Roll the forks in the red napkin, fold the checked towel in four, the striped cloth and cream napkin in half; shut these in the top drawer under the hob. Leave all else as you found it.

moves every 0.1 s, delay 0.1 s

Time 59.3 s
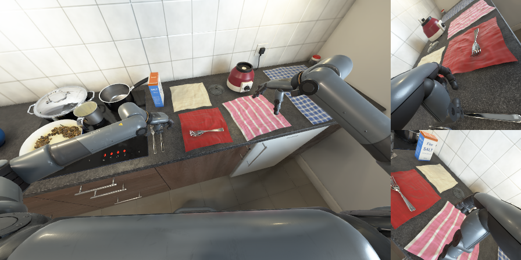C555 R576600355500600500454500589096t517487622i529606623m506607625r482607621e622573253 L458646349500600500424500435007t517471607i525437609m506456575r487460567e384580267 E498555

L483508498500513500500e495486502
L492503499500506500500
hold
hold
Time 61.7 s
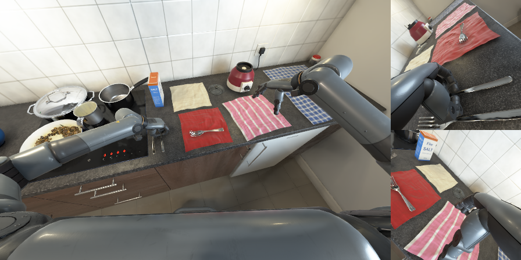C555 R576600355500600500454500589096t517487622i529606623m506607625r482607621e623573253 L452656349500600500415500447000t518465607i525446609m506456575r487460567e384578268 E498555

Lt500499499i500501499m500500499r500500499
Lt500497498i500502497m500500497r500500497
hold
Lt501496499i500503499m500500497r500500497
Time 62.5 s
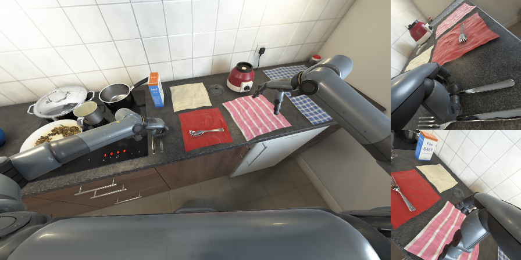C555 R576600355500600500454500589096t517487622i529606623m506607625r482607621e622573253 L452656349500600500415500447000t517464607i525446609m506456569r487460561e384578268 E498555

L500496500
L500493500m500500497r500499498
L500491500
L500490500
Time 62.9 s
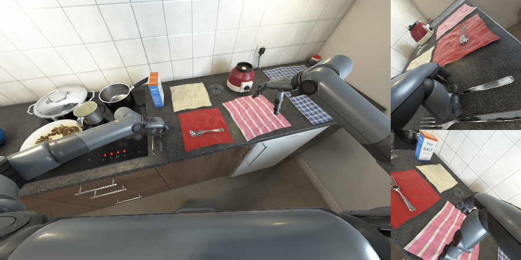C555 R576600355500600500454500589096t517487622i529606623m506607625r482607621e622573253 L452654349500600500415500447000t517464607i524447609m506456566r487459559e384577268 E498555

L500490500
L500490499
L501488499500499500500
L502486500500497500500
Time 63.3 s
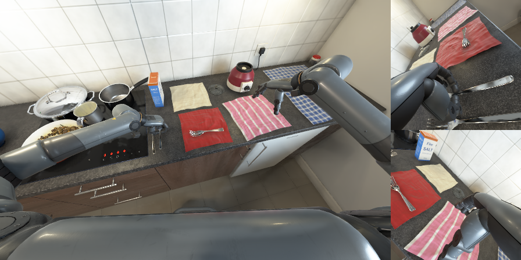C555 R576600355500600500454500589096t517487622i529606623m506607625r482607621e622573253 L452649348500600500416500446000t517464607i524447609m506456565r487459558e382575267 E498555

L504485500500496500500
L506486500500496500500
L507488501500496500500
L507491501500496500500
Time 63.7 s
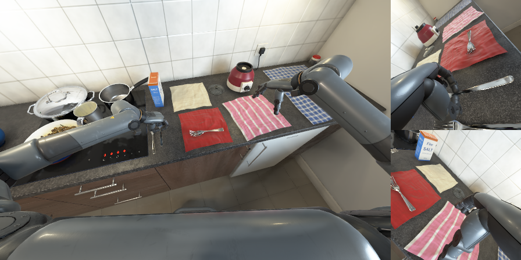C555 R576600355500600500454500589096t517487622i529606623m506607625r482607621e622573253 L454644349500600500419500442000t517464607i524447609m506456565r487459558e382574267 E498555

L510495500500491500500
L512498500500485500500
L515499500500483499500
L517499501500483499500
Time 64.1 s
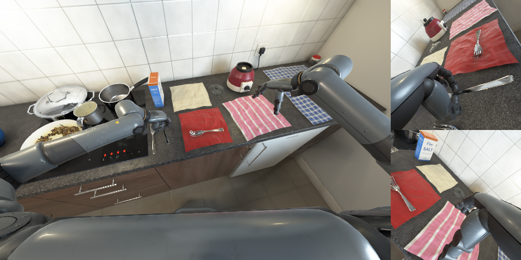C555 R576600355500600500454500589096t517487622i529606623m506607625r482607621e622573253 L459642349500600500429500429000t517464607i524447609m506456565r487459558e383577266 E498555

L520500501500483500500
L523499502500482500500e517523506
L526499502500482500500e520523508
L527499502500482500500
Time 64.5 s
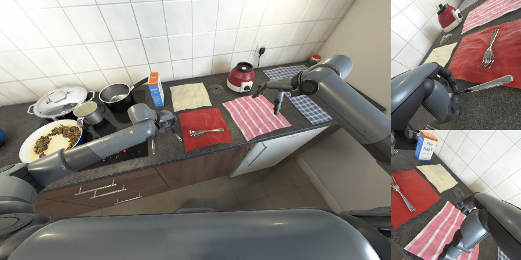C555 R576600355500600500454500589096t517487622i529606623m506607625r482607621e622573253 L468641350500600500451500413000t517464607i524447609m506456565r487459558e388586267 E498555

L528499501500483500500
L529499501500483500500
L529499502501482500500
L530500501500483500500
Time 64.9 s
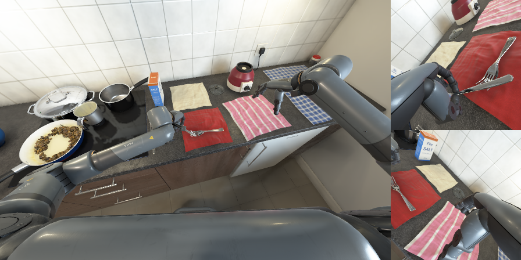C555 R576600355500600500454500589096t517487622i529606623m506607625r482607621e622573253 L480641351500600500476500403000t517464607i524447609m506456565r487459558e400597272 E498555

L530500501500483500500
L529499502500483500500
L528500501500483500500e536509514
L526500501500482501500e536506514
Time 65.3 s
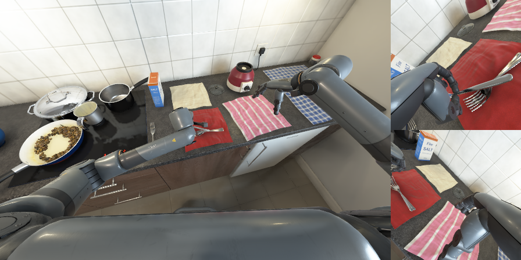C555 R576600355500600500454500589096t517487622i529606623m506607625r482607621e622573253 L493641351501600500502500400000t517464607i524447609m506456565r487459558e415604277 E498555

L525500501500482501500
L523499501500483500500
L520500501500483500500
L518500501500483500500
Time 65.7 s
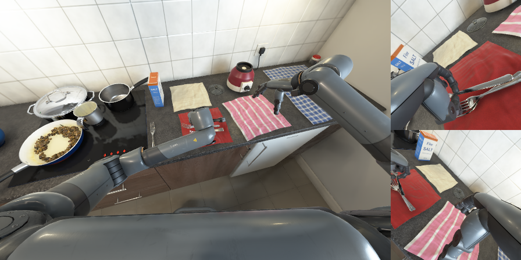C555 R576600355500600500454500589096t517487622i529606623m506607625r482607621e622573253 L504641352500600500529500404000t517464607i524447609m506456565r487459558e431606282 E498555

L515501500500486500500
L513503500501488500500
L511505501501489500500
L509506500500490500500
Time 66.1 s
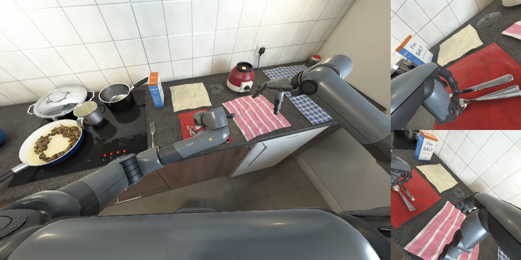C555 R576600355500600500454500589096t517487622i529606623m506607625r482607621e622573253 L510642352500600500548500413000t517464607i524447609m506456565r487459558e444606283 E498555

L505504500500493500500
L502501500
hold
hold
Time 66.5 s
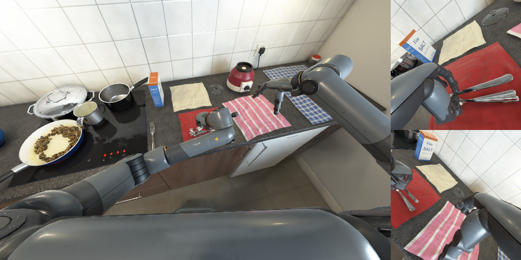C555 R576600355500600500454500589096t517487622i529606623m506607625r482607621e622573253 L512643352500600500556501417000t517464607i524447609m506456565r487459558e450606283 E498555

L499507500
L500513500
L500514500
L500512500
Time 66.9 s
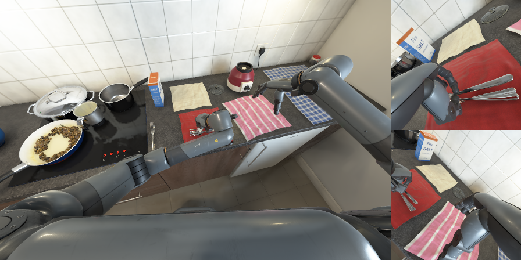C555 R576600355500600500454500589096t517487622i529606623m506607625r482607621e622573253 L512647352500600500555501417000t517464607i524447609m506456565r487459558e450606283 E498555

L499510500
L500508500e499499501
L500506500
L499505500
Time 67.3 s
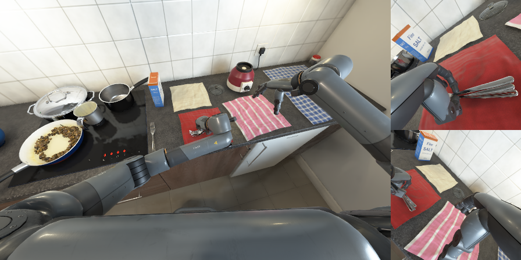C555 R576600355500600500454500589096t517487622i529606623m506607625r482607621e622573253 L512651352500600501555501417000t517464607i524447609m506456565r487459558e450607282 E498555

hold
L500501500
hold
hold
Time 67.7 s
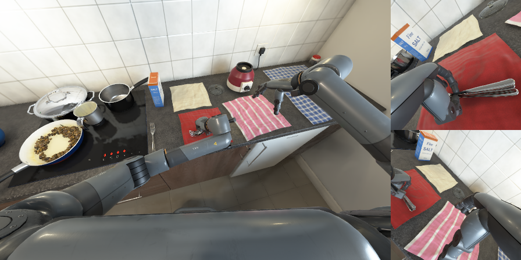C555 R576600355500600500454500589096t517487622i529606623m506607625r482607621e622573253 L512652352500600500555501417000t517464607i524447609m506456565r487459558e450607282 E498555

Li500503499r500499500
Lt500499500i500501500
Lt500501500i500499500r500501500
Lt500502500r500501500
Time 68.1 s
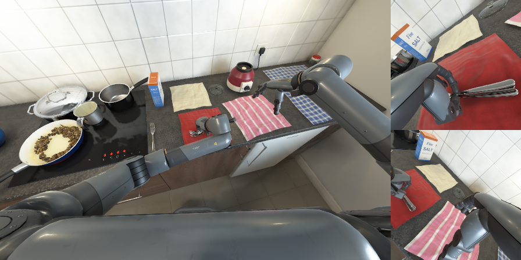C555 R576600355500600500454500589096t517487622i529606623m506607625r482607621e622573253 L512652352500600501555501417000t517465608i525446609m506456565r487458558e450607282 E498555

Li500498499
Lt500503500i500497500
Lt500505500i501492500m500500502r500500502
Lt500504500m500500506r500501505
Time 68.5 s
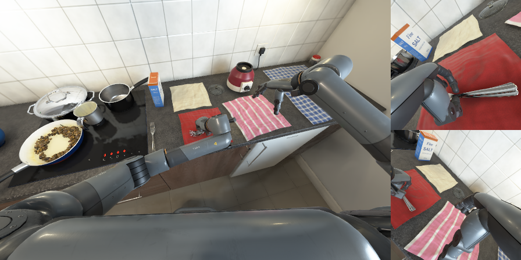C555 R576600355500600500454500589096t517487622i529606623m506607625r482607621e622573253 L512652352500600501555501417001t517467607i525443609m506456565r487459558e450607282 E498555

Lt500502500m500500506r500501506
Li500498500m500500506r500500506
Lm500500504r500500504
Lm500500503
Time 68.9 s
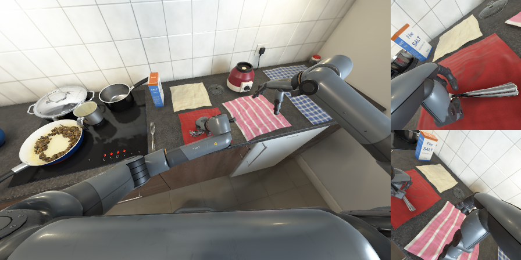C555 R576600355500600500454500589096t517487622i529606623m506607625r482607621e622573253 L512652352500600501555501417007t517470607i525437609m506456572r487460565e450607282 E498555

hold
hold
L500490499
L500480499
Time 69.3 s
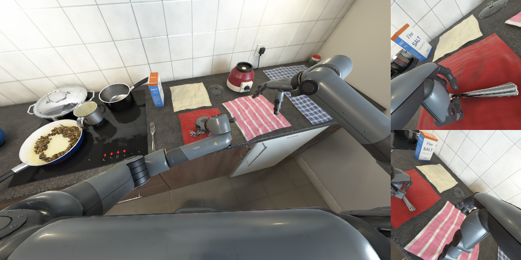C555 R576600355500600500454500589096t517487622i529606623m506607625r482607621e622573253 L512651352500600501555501417007t517470607i525437609m506456574r487460566e450607282 E498555

L500479500
L499483500499501500500
L496488499499507500500
L492493499500514500500
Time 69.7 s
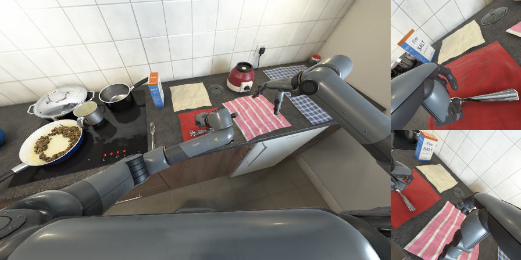C555 R576600355500600500454500589096t517487622i529606623m506607625r482607621e622573253 L512644352500600500554500416007t517470607i525437609m506456574r487460566e449606283 E498555

L486496499500517500500
L480495499500518500500e463499498
L474495498500518500500e458498496
L470496497500517500500e457498491
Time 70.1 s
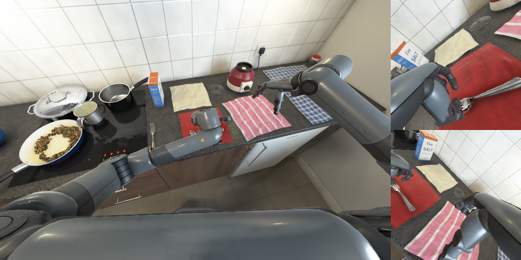C555 R576600355500600500454500589096t517487622i529606623m506607625r482607621e622573253 L505641352500600500530500405007t517470607i525437609m506456574r487460566e437606283 E498555

L468497497500517500500e456496488
L466497497500518500500
L465498497500518500500
L465499497500517500500
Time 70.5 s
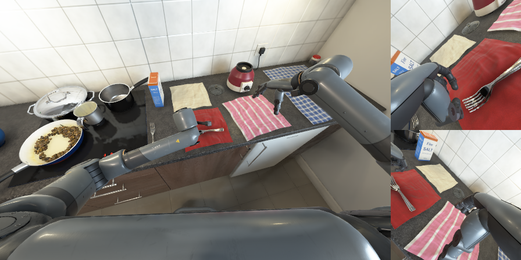C555 R576600355500600500454500589096t517487622i529606623m506607625r482607621e622573253 L489640350500600500500500400007t517470607i525437609m506456574r487460566e413603276 E498555

L467499498500517500500
L470499498500517500500
L472500498500517500500
L473501498499517500500e469477489
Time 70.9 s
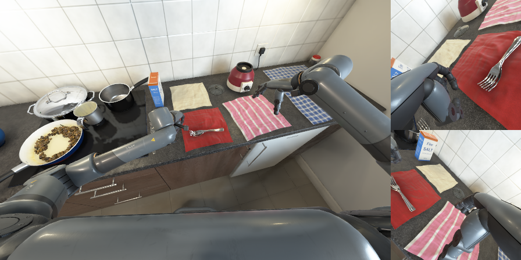C555 R576600355500600500454500589096t517487622i529606623m506607625r482607621e622573253 L477640349500600501477501403007t517470607i525437609m506456574r487460566e401598271 E498555

L473502497499517500500
L473503498500518500500
L474505498500518500500
L474506498500517500500
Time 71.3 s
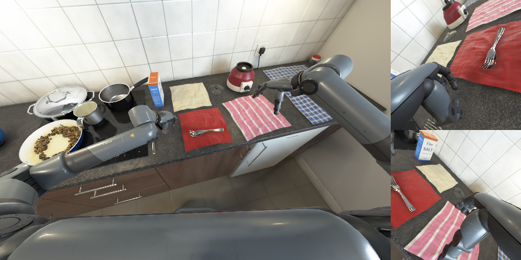C555 R576599355500600500454500589096t517487622i529606623m506607625r482607621e622573253 L465641348500600500452500412007t517470607i525437609m506456574r487460566e389588266 E498555

L474506498500517500500
L474507498500517500500
L473509498500517500500
L473510498500518500500
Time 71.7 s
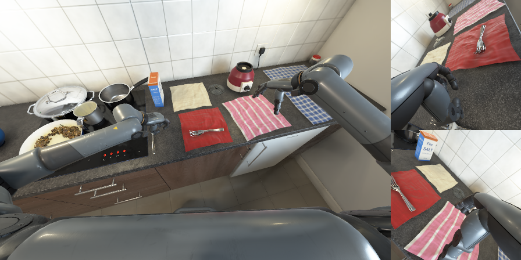C555 R576599355500600500454500589096t517487622i529606623m506607625r482607621e622573253 L454644347500600500431500428007t517470607i525437609m506456574r487460566e382577263 E498555

L474510498500518500500
L476510497499516500500
L485506498499510500500
hold
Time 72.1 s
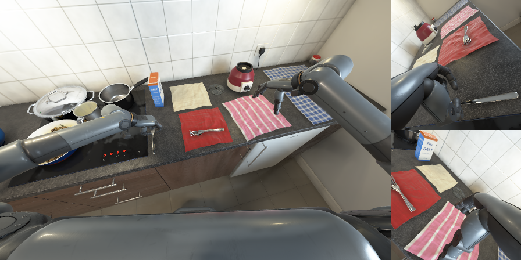C555 R576599355500600500454500589096t517487622i529606623m506607625r482607621e622573253 L443648346500600500416500446007t517470607i525437609m506456574r487460566e379569264 E498555

hold
hold
L500506500
L499512500500501500500
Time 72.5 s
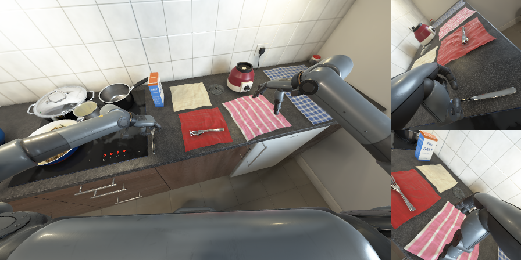C555 R576600355500600500454500589096t517487622i529606623m506607625r482607621e622573253 L443648347500600500415500448007t517470607i525437609m506456574r487460566e379569264 E498555

L499513499
L499511500
L500509500500501500500
L500507500
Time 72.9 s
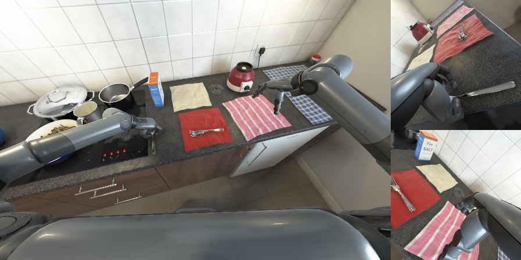C555 R576599355500600500454500589096t517487622i529606623m506607625r482607621e623573253 L442654346501600500414500449007t517470607i525437609m506456574r487460566e380572264 E498555

L500506500
L500504500
L500502500
hold
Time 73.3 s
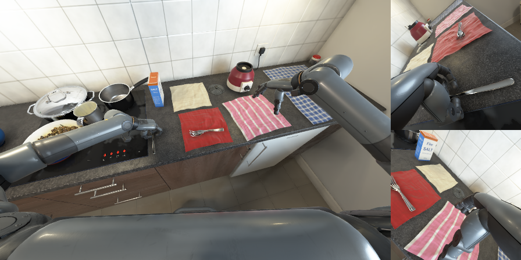C555 R576599355500600500454500589096t517487622i529606623m506607625r482607621e622573253 L442656346500600500414500449007t517470607i525437609m506456574r487460566e381573265 E498555

hold
hold
Lt500495500i499505500
hold
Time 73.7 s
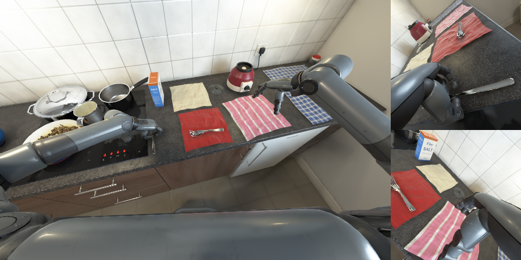C555 R576599355500600500454500589096t517487622i529606623m506607625r482607621e622573253 L442656346500600500414500449007t517470607i525437609m506456574r487460566e381573265 E498555

hold
Lt500498500i499505500
Lt500498500
Lt500498500i499505500
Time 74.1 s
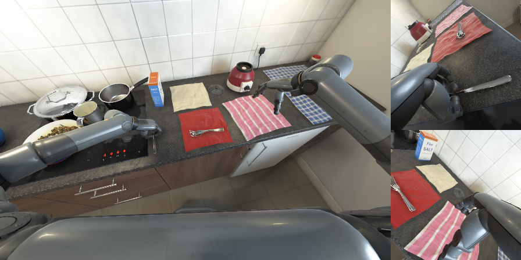C555 R576599355500600500454500589096t517487622i529606623m506607625r482607621e622573253 L442656346500600500414500449000t517465608i525445609m506456574r487460566e381573265 E498555

Lt500497500i499505500
Lt500499499i500501499
Lt501497498i500502498m500500497r500500498
Lr500500497
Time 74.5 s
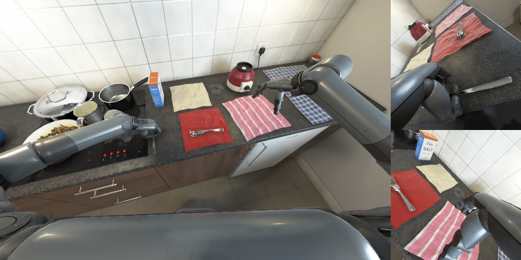C555 R576599355500600500454500589096t517487622i529606623m506607625r482607621e622573253 L442656346500600500414500449000t517465607i525446609m506456574r487460566e381573265 E498555

Lt501496498i500504498m500500497
Lm500500497r500500497
Lm500500497r500500497
Lm500500497
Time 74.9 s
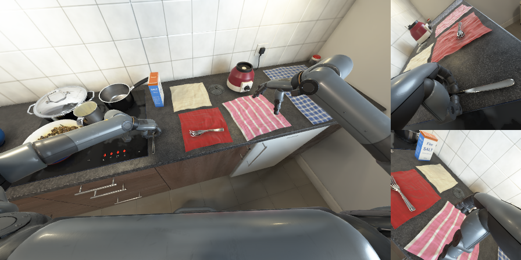C555 R576599355500600500454500589096t517487622i529606623m506607625r482607621e622573253 L442656346500600500414500449000t517464607i525447609m506456570r487460562e381573265 E498555

Lm500500497r500500497
L500498499
L500494499
L500492500m500499498r500499499
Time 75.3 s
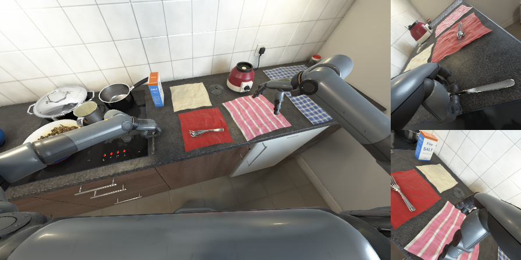C555 R576600355500600500454500589096t517487622i529606623m506607625r482607621e622573253 L442656346500600500414500449000t517464607i525447609m506456567r487460559e381573265 E498555

L500491500
L499490500
L500489500
L501488500500499500500
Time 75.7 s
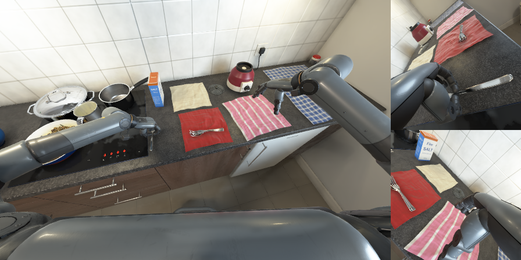C555 R576600355500600500454500589096t517487622i529606623m506607625r482607621e622573253 L442652346500600500414500449000t517464607i525447609m506455565r487459558e380571264 E498555

L502487500500497500500e497491499
L503486500500496500500e497490500
L506486500500497500500
L508487500500497500500
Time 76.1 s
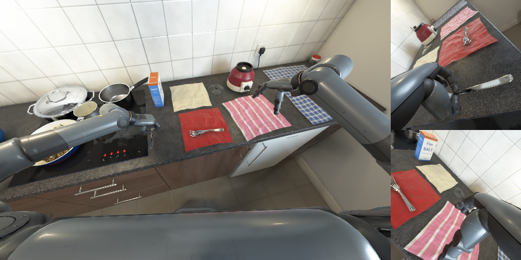C555 R576600355500600500454500589096t517487622i529606623m506607625r482607621e622573253 L443646346500600500416500446000t517464607i525447609m506455565r487459558e378568264 E498555

L508489501500496500500
L510493501500493500500
L512497501500487500500
L515499501500484500500
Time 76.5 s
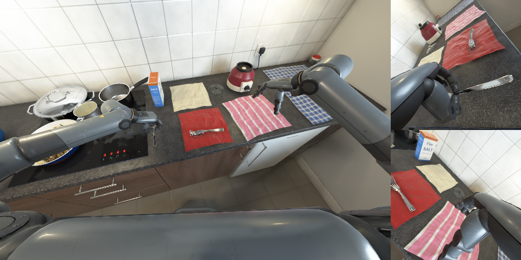C555 R576599355500600500454500589096t517487622i529606623m506607625r482607621e622573253 L447642347500600500421500438000t517464607i525447609m506455565r487459558e378567264 E498555

L519499501500483500500
L523499501500482500500
L525499502500482500500
L528498503501482500500
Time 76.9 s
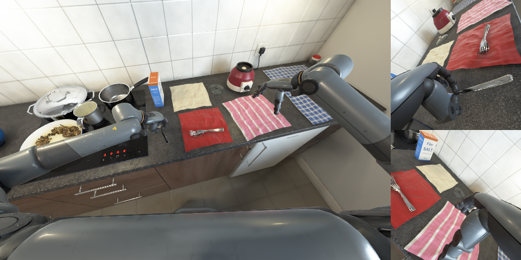C555 R576599355500600500454500589096t517487622i529606623m506607625r482607621e623573253 L456641347500600499440499420000t517464607i525447609m506455565r487459558e381575264 E498555

L530499503501482500500
L532499503500482500500
L533500502500482500500
L535499503501482500500
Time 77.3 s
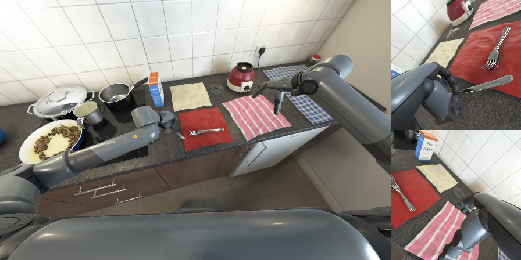C555 R576599355500600500454500589096t517487622i529606623m506607625r482607621e622573253 L471641349500600500468500405000t517464607i525447609m506455565r487459558e393591269 E498555

L535499503501482500500
L535499502500482500500
L534500502500482500500e538515518
L533500503500483500500
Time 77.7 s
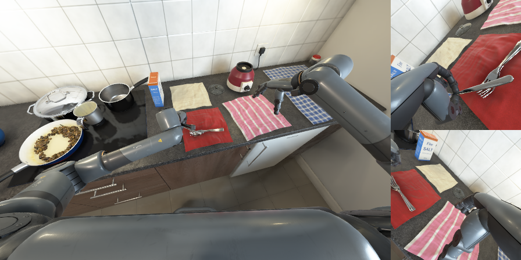C555 R576599355500600500454500589096t517487622i529606623m506607625r482607621e622573253 L485641350500600500492500400000t517464607i525447609m506455565r487459558e405599274 E498555

L532500503500483500500
L530500502500483500500
L528499502500482500500
L525499502500482500500
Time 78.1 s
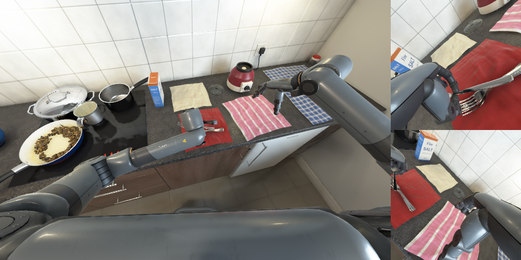C555 R576600355500600500454500589096t517487622i529606623m506607625r482607621e622573253 L500641351500600500522500402000t517464607i525447609m506455565r487459558e427605282 E498555

L522500502500483500500
L519501501500484500500
L516501500500486500500
L514501501501488500500
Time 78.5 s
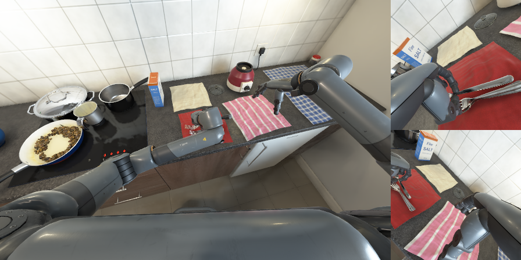C555 R576600355500600500454500589096t517487622i529606623m506607625r482607621e622573253 L508641352500600500543500410000t517464607i525447609m506455565r487459558e439606284 E498555

L512503501500489500500e521496504
L509503500500492500500
hold
hold
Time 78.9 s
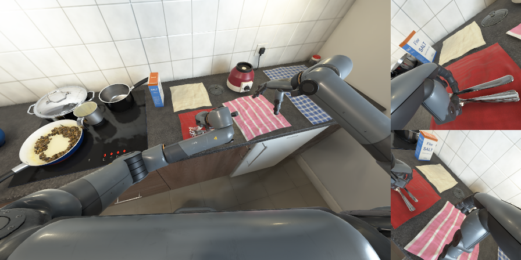C555 R576600355500600500454500589096t517487622i529606623m506607625r482607621e622573253 L512642352500600500555500417000t517464607i525447609m506455565r487459558e448605285 E498555

hold
hold
L500507500
L500514500500499500500
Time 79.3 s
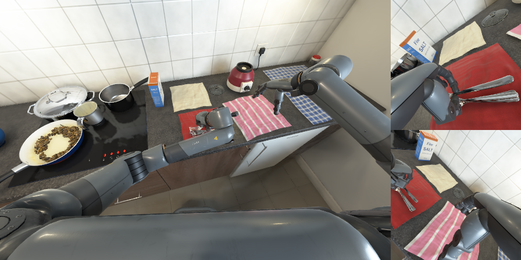C555 R576600355500600500454500589096t517487622i529606623m506607625r482607621e622573253 L512642352500600500555500416000t517464607i525447609m506455565r487459558e449605285 E498555

L500515500
L500513500
L500511500
L500508500
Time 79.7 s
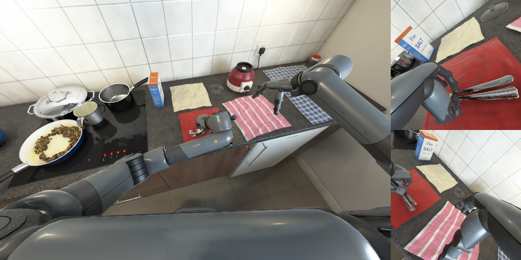C555 R576600355500600500454500589096t517487622i529606623m506607625r482607621e622573253 L512649352500600500556500417000t517464607i525447609m506455565r487459558e449606284 E498555

L500506500
L500505500
hold
hold
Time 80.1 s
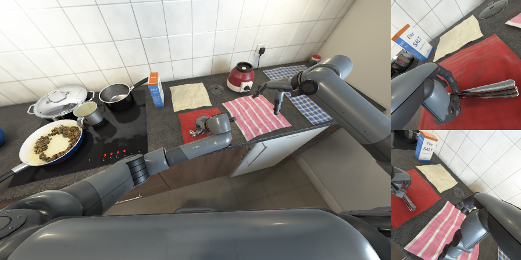C555 R576600355500600500454500589096t517487622i529606623m506607625r482607621e622573253 L512652352500600500556500417000t517464607i525447609m506455565r487459558e449606283 E498555

L500500499
hold
hold
hold
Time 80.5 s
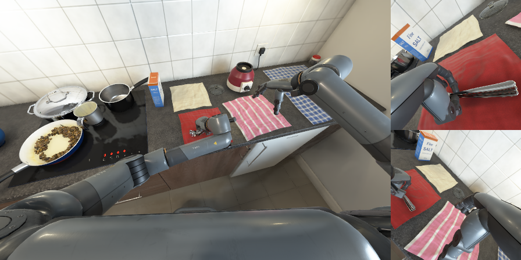C555 R576600355500600500454500589096t517487622i529606623m506607625r482607621e622573253 L512652352500600500556500417000t517464607i525447609m506455565r487459558e449606283 E498555

Lt501498500i500502499
Lt499500500i500501500
Lt500501500i500499500
Lt500502500i500498500
